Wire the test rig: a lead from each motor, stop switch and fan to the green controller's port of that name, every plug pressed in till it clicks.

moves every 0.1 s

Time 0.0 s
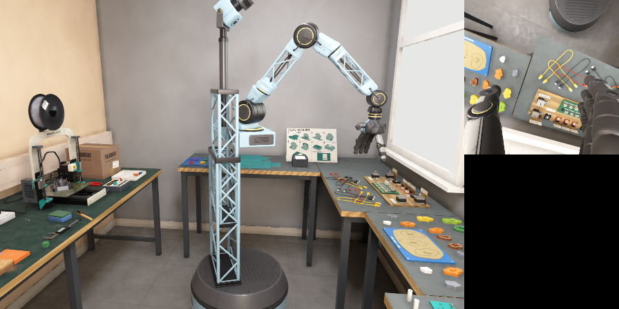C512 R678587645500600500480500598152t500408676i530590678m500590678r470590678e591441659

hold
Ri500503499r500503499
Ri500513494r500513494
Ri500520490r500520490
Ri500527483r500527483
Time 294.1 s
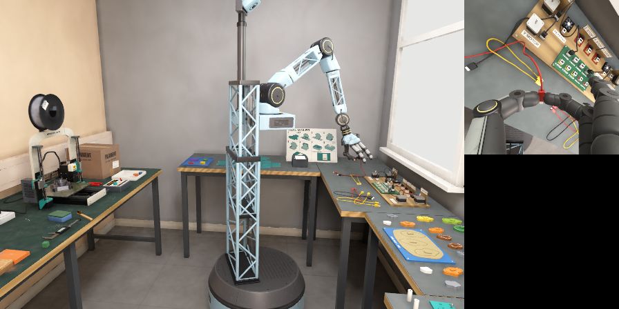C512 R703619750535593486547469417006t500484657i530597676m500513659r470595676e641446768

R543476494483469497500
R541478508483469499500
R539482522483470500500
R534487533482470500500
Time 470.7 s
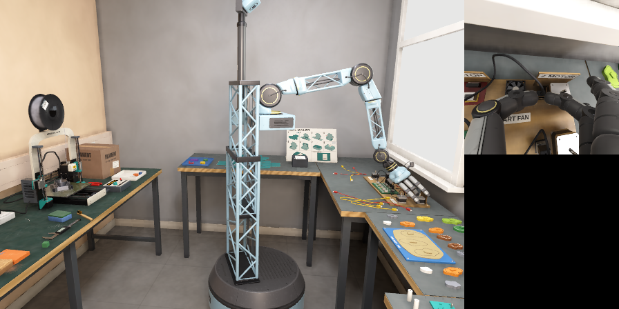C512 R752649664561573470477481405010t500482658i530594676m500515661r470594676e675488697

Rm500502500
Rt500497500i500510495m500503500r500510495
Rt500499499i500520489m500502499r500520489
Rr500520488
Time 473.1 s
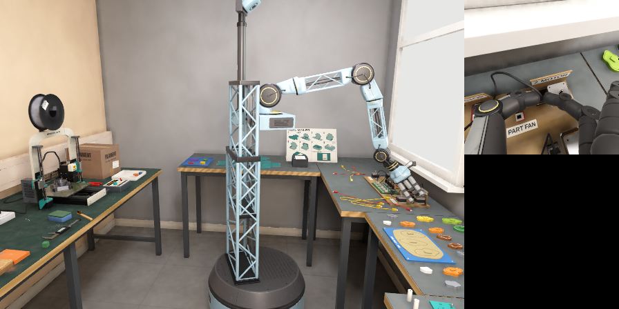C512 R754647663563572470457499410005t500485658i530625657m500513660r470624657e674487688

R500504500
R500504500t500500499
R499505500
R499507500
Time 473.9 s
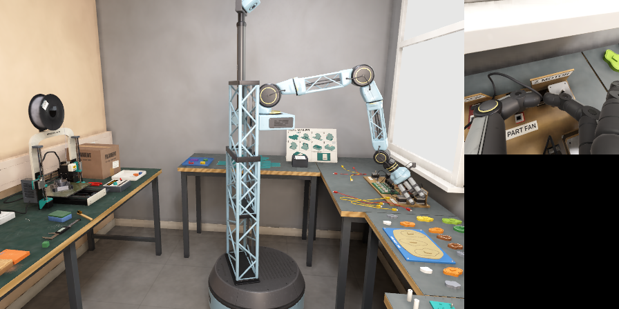C512 R754648663563571470457500410003t500486656i530624657m500512659r470624657e674489688

Rt500503500i500493506m500493497r500493506
R497511500t500503500i500493506m500493497r500492506
Ri500492506r500492506
Ri500492506r500492506
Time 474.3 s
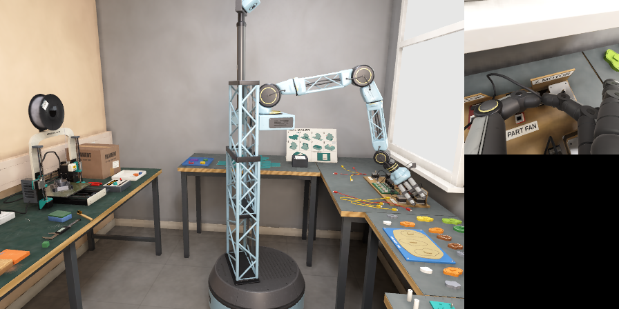C512 R754649663563571470457500410000t500487654i530615665m500510657r470614665e674489688

R497509500m500496499r500493504
R499504500t500500502i500501500m500498500r500499500
R499497501t500496503i500508494m500504502r500509494
R496486505t500493503i500511491m500507502r500514490e498485506
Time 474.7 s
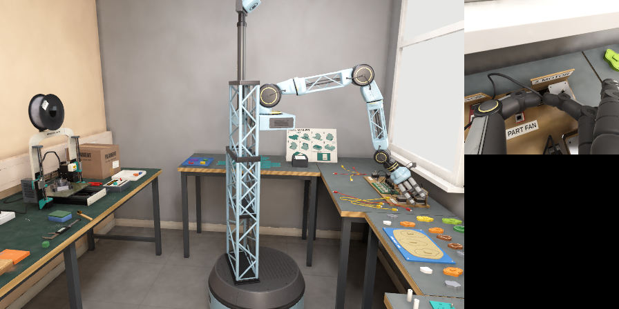C512 R754648663562572470457500410003t500485656i530617664m500512659r470617663e674488688

R492475512m500507501r500511491e496475510
R489468522502499500500i500506495m500505501r500506495e493467512
R485470526504499500500t500499501m500501501e491465510
R478478511507499502500t500497500m500502500e487468489
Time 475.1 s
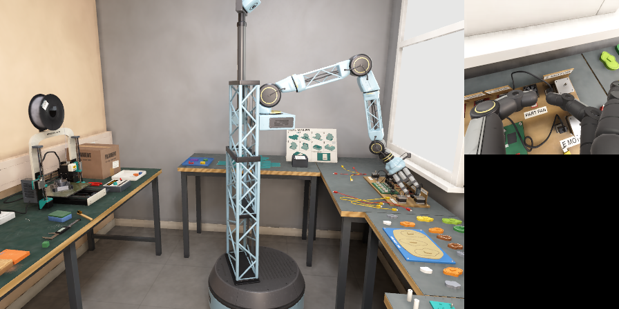C512 R748635672563573474458503409013t500481658i530625657m500517660r470625657e671475692

R469488493509499503500m500502500e483475462
R464494481511498504500t500498500e478481443
R462496478512498506500
R460498478513499508500e471484441
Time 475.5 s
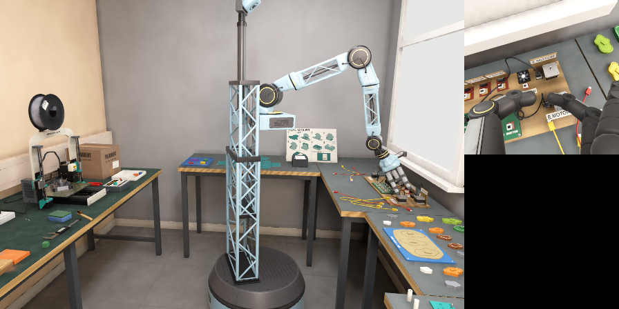C512 R733632665558581486459514410017t500479658i530625657m500519660r470625657e663466673

R457499477513500511500e471484450
R452500474512500516500e470483456
R449502472511501521500
R448506472508502524500
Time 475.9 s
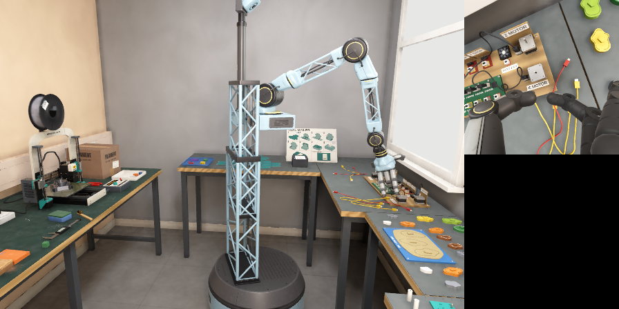C512 R712633655536593499453517413017t500479658i530625657m500519660r470625657e651459655

R451514474505503526500
R458526478502503525500
R468533483500502522500
R482533490499501515500
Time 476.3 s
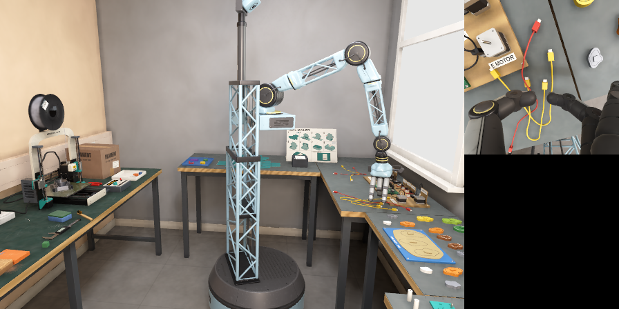C512 R695644646505600501447503415017t500479658i530625657m500519660r470625657e655463659

R492526495499501508500
R497514498
hold
hold
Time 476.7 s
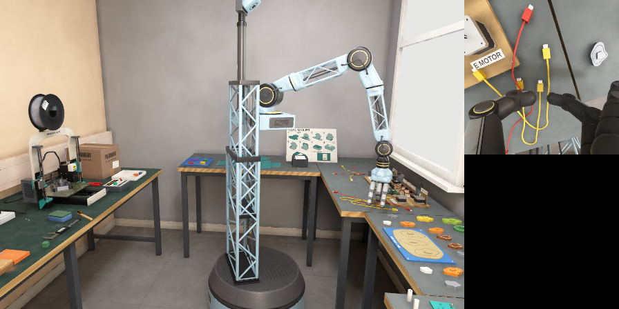C512 R694649645501600500446500416017t500479658i530625657m500519660r470625657e660470661

hold
R499512502500498502500
R499522503501497502500e506521495
R500524502e505522493
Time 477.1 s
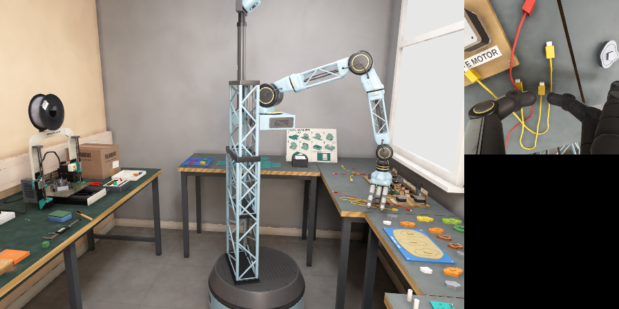C512 R694655646499600501448500414017t500479658i530625657m500519660r470625657e661474661

R499518500e503515495
R500509501500500500500
R500503501
hold
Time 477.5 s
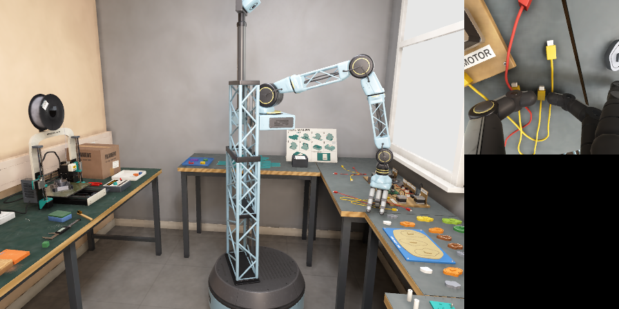C512 R694659646499600501448500414017t500479657i530625657m500519660r470625657e662479659

Rt500502501m500498500
Rt500506501m500495500
Rm500495500
Rt500505500m500495500
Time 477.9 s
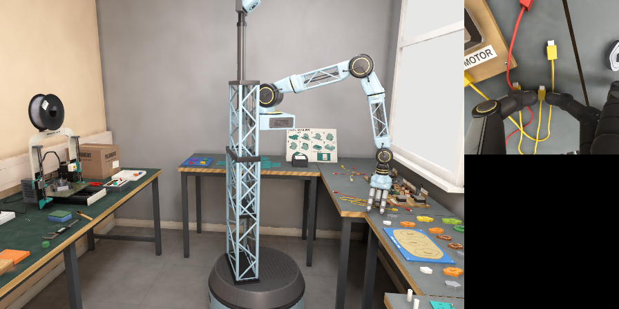C512 R694658647499600501448501414010t500482658i530625657m500515660r470625657e662478659

Rt500504500m500495500
Rt500500499m500499499
Rt500503498i500498501m500495497r500497502
Ri500496503m500494497r500495504
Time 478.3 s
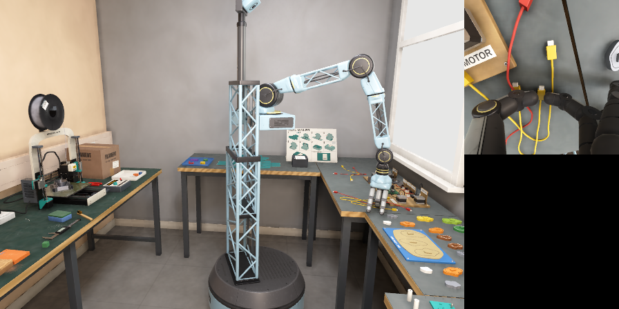C512 R694659646499600501448501414008t500482658i530623658m500513660r470623658e662479659

Ri500494505r500493506
Ri500494505r500494505
Ri500494505r500494505
Ri500495504r500495503
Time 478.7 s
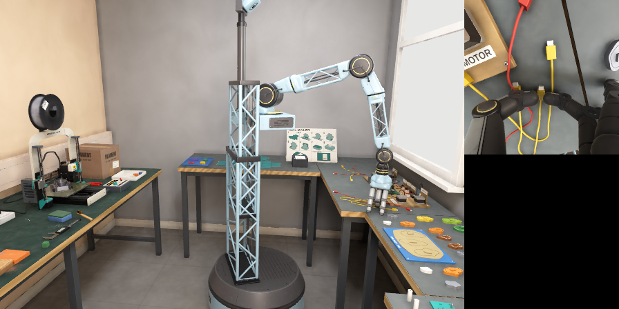C512 R694658646499600501448500414007t500483658i530616664m500513659r470616664e662478659

hold
R500498500
R500494500
R499485500t500504499i500498501r500499501
